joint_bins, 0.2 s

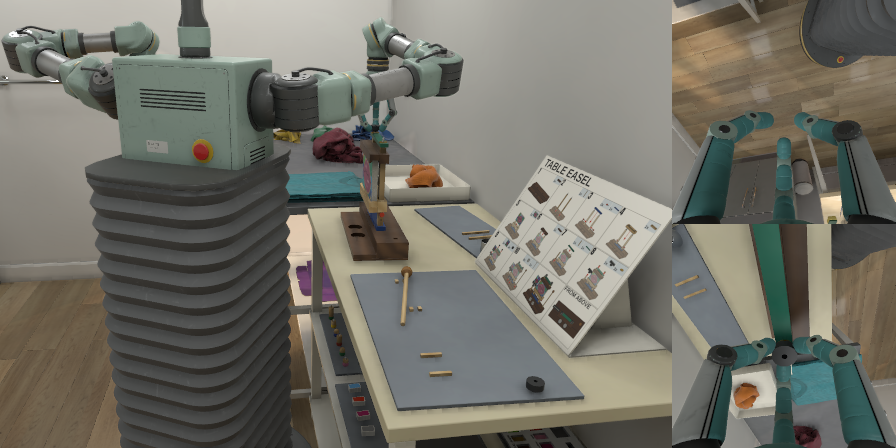R joints 99 45 -81 97 -130 131 109, 504 -259 303, 0 0 -100, 23 97 0, 23, tips 0 -19 146, 18 10 146, -17 9 146. L joints 133 75 -116 133 146 -116 140, 318 350 281, 0 0 -100, -71 -71 0, 29, tips 0 22 147, 19 -11 147, -20 -11 147. Torso joints 394. Base. Camera -1034 -665 571, 89 30 -33, 32 -95 2

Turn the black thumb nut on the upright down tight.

120 126 140 127 114 142 204 16 128 130 127 127 127 126 130 126 127 128 128 128 128 128 128 128 52 128 128 128 128 128 128 128 128 128 128 128 128 128
